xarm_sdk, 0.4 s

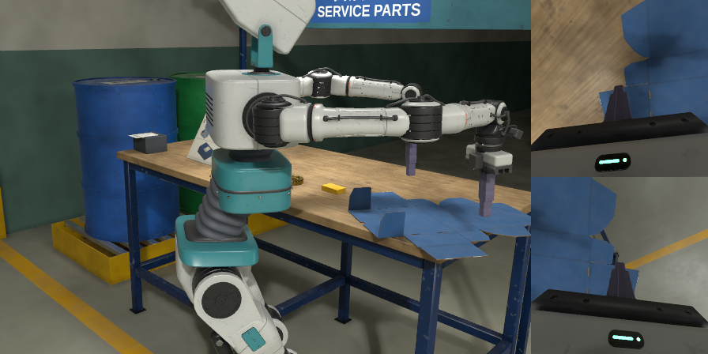R 622 -208 94, 8 1 -100, 0 -100 -1, 0. L 619 207 93, 7 0 -100, 0 -100 0, 0. Base. Camera -214 -1389 542, 20 94 -26, 98 -21 1
right.set_servo_cartesian([622.0, -208.1, 93.8, -179.5, -4.5, 0.0])
right.set_gripper_position(0)
left.set_servo_cartesian([619.3, 206.8, 93.1, 179.8, -3.9, 0.0])
left.set_gripper_position(0)
base.move(0.0, 0.0, 0.0)

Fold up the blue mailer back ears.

right.set_servo_cartesian([632.0, -207.9, 48.6, -179.8, -5.0, 0.0])
left.set_servo_cartesian([630.2, 210.7, 48.8, 180.0, -4.9, 0.0])
left.set_gripper_position(3)
